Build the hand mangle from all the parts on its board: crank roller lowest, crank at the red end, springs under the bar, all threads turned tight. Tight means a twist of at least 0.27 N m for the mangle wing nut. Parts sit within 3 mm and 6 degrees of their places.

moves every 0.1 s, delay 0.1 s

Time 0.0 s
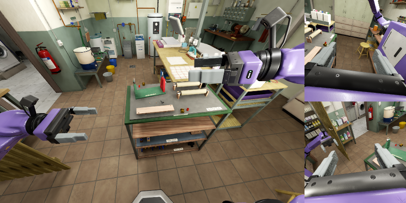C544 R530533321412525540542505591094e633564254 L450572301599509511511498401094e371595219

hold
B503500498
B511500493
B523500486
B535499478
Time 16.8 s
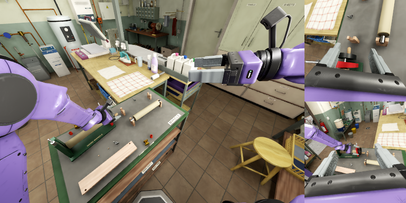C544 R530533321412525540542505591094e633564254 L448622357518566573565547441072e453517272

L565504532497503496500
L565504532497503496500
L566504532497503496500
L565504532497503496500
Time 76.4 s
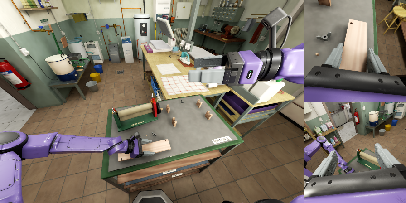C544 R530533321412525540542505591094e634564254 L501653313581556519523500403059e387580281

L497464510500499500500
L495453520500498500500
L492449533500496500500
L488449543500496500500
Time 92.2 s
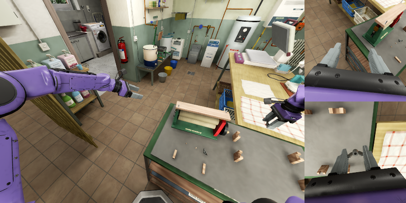C544 R657617334501600501529499596038e634573253 L482599373577557530537500407070e424529284

R434471515
R432475515
R431480515
R431483516500501501500e494488520
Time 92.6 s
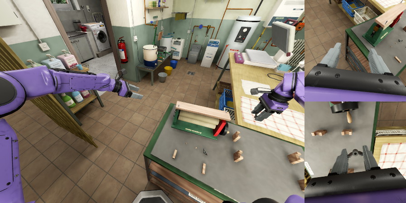C544 R636607338501600500529499596038e633570257 L482599373577557530537500407070e424529284

R430486516e492488524
R429489516e491489525
R429491516
R429493516
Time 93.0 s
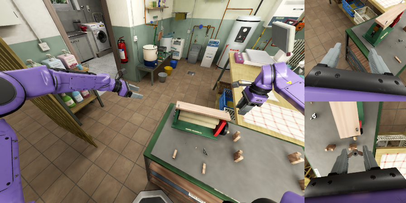C544 R613603343501600500530499595038e631565265 L482599373577557530537500407070e424529284

R429494516
R428495516
R428495516
R428496516
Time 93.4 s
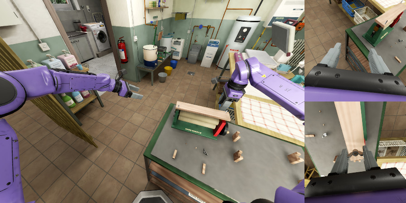C544 R590601349501600500530499595038e624561276 L482599373577557530537500407070e424529284

R429495516
R429495516
R429495516
R429496516e459495538
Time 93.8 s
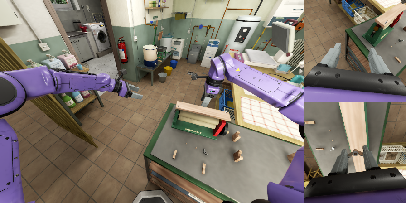C544 R567599354501600500530500595038e613556288 L482599373577557530537500407070e424529284

R433501515
R440506514
R457512510
R475515506
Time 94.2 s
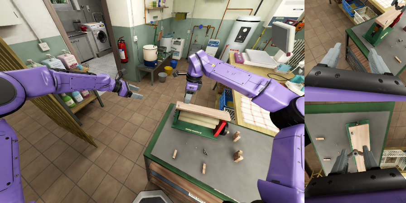C544 R546599358501600500530500595038e601556298 L482599373577557530537500407070e424529284

R489512503
R497507501500501500500
hold
hold
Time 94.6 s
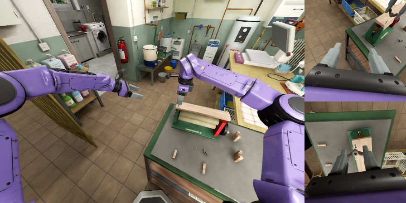C544 R541603359501600500531499595038e599557300 L482599373577557530537500407070e424529284

R499500500500500500500
hold
hold
R501500499
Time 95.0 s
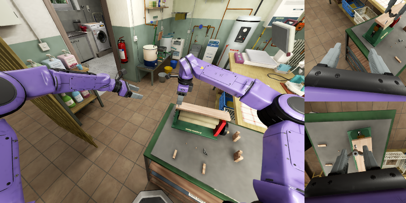C544 R541603359501600500531500595038e599557300 L482599373577557530537500407070e424529284

hold
R501500499
hold
hold
R501502500
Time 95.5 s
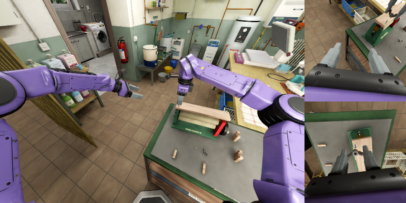C544 R541603359501600500531500595038e599557300 L482599373577557530537500407070e424529284

R501505500
R501509500
R500510500
R500511500
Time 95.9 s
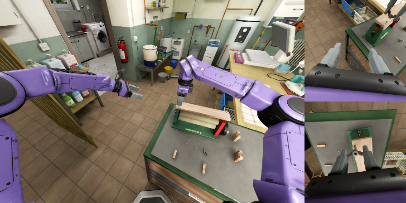C544 R542605359501600500531500595038e600558300 L482599373577557530537500407070e424529284

R500510500
R500509500
R500508500
R500507500
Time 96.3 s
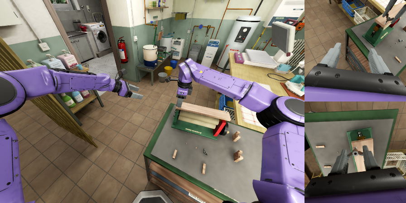C544 R542608359501600500531499595038e600560300 L482599373577557530537500407070e424529284

R500505500
hold
R501502500
hold
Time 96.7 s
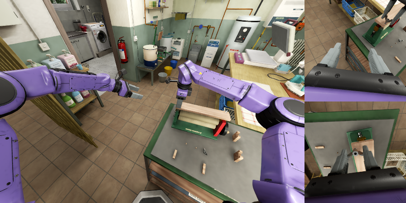C544 R541610359500600500531500595038e600560300 L482599373577557530537500407070e424529284

R500500499
hold
hold
R500502500
R500504500
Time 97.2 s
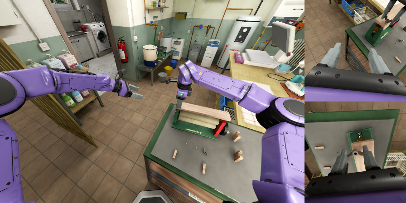C544 R541610359501600500531499595038e600561300 L482599373577557530537500407070e424529284

R500506500
R500506500500504500500
R501504500500523500500
R501502500500545501500
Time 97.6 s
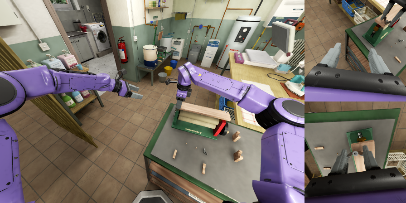C544 R541612360501600500537499593039e600562300 L482599373577557530537500407070e424529284

R501501500500562501500
R501501500500570500500e500511502
R501501499500572500500
R501501499500573500500
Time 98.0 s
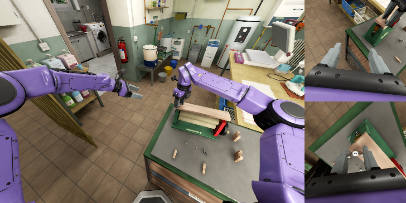C544 R542611360501600500590499543038e601564301 L482599373577557530537500407070e424529284

R501501499500573500500
R501501499500573500500
R501501498500573500500
R501501498500573500500e501513501
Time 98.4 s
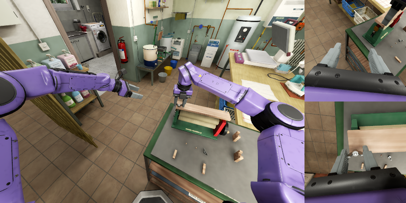C544 R542611360500600500593500462038e601567301 L482599373577557530537500407070e424529284

R501501498500573500500
R500501498500573500500
R500501498500573500500
R500501498500573500500
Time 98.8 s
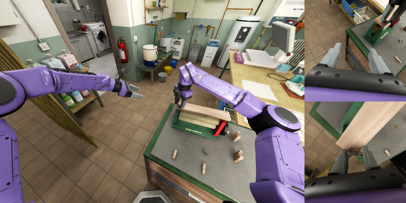C544 R542612360500600500534500406038e601571301 L482599373577557530537500407070e424529284

R500501498500573500500
R499501498500572500500e499516502
R499501499500568500500
R499501499500562500500
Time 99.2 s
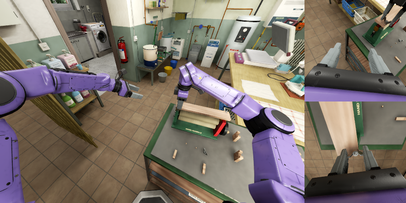C544 R542611359500600500454500411038e600575302 L482599373577557530537500407070e424529284

R499501499500543500500
hold
hold
R500501500500502500500
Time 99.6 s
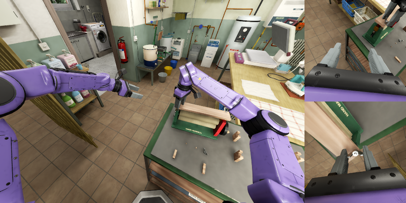C544 R542611359500600500425500434038e600577302 L482599373577557530537500407070e424529284

hold
hold
R500501500500500500510
hold
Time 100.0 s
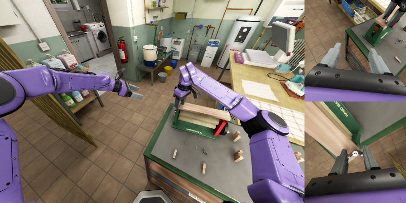C544 R542611359500600500424500435044e600577302 L482599373577557530537500407070e424529284

hold
hold
R500496500
R500490499
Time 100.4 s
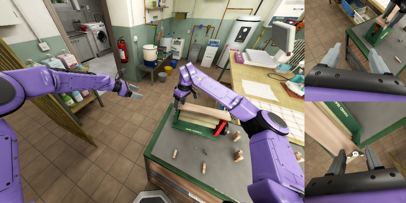C544 R542611359500600499424500435048e600577302 L482599373577557530537500407070e424529284

R500481500
R499473500
R499471500
R499477499
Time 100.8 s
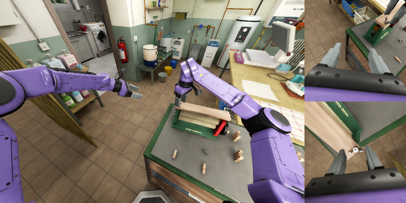C544 R542604359500600500424500434048e599573302 L482599373577557530537500407070e424529284

R500486499
hold
hold
hold
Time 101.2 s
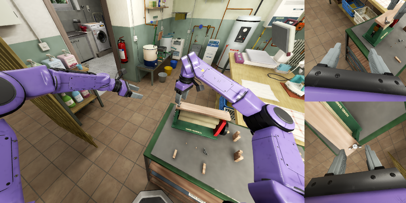C544 R542601359500600499424500434048e599571302 L482599373577557530537500407070e424529284

B500500499
B500500491
B500500476
R502500500 L502500500 B500500458
L504500500 B500500444
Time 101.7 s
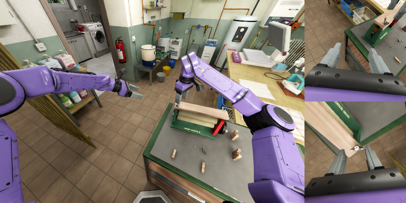C544 R542600359500600499425500434048e601571301 L482599373577556530537500407070e426529285

L505500500 B500500435
R503500499 B500500432
B500500434
B500500441
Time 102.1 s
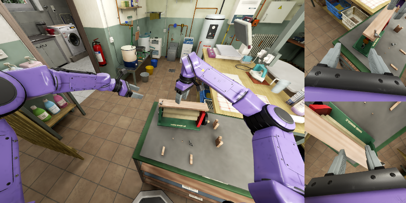C544 R543601359500600499424500434048e601571300 L483599373577557530537500407070e425529286

B500500453
R498500500 B500500469
L498500500 B500500486
R496500501 L496500500
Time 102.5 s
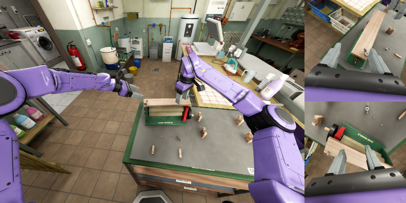C544 R542601359500600500424499434048e599571302 L483599373576557530537500407070e424529284

hold
hold
hold
hold
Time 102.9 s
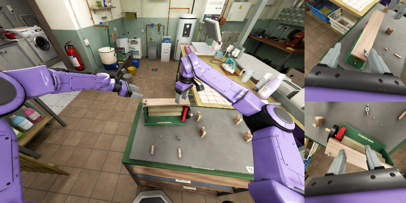C544 R542601359500600499425500434048e599571303 L482599373577557530537500407070e424529284

hold
hold
hold
R500502497500497500514
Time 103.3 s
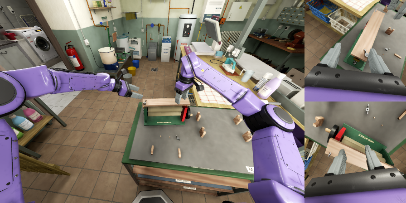C544 R542601359500600500425500434048e599571303 L482599373577557530537500407070e424529284

R500505494500494500500
R501511489500488500500
R500515484500483500500
R500519481500479500500
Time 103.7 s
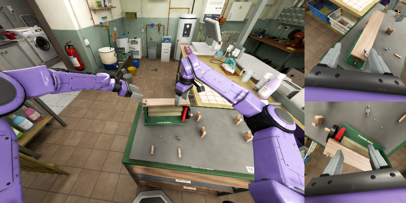C544 R542603357500600500430500428062e601572301 L482599373577557530537500407070e424529284

R500520479500477500500
R500520479500476500500
R500520479500476500500
R500520479500476500500
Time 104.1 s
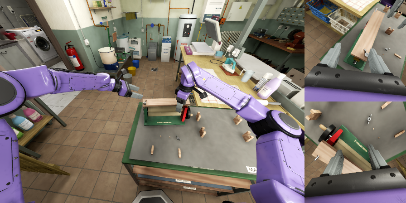C544 R542609350500600500451500413062e606576298 L482599373577557530537500407070e424529284

R500521479499476500500
R500521479499476500500
R501522479500476500500
R501522480500477500500
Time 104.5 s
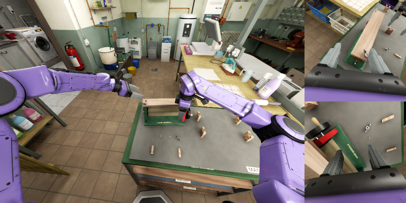C544 R542616343500600500477500403062e610578295 L482599373577557530537500407070e424529284

R501523481500477500500
R500525481500477500500
R500526482500476500500
R500528483500476500500
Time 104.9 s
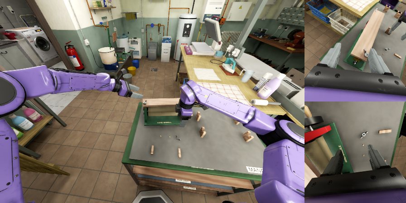C544 R543624337500600500504500400062e613581292 L482599373577557530537500407070e424529284

R500529484500476500500
R500532485499476500500
R500534487500477500500
R500536490500478500500
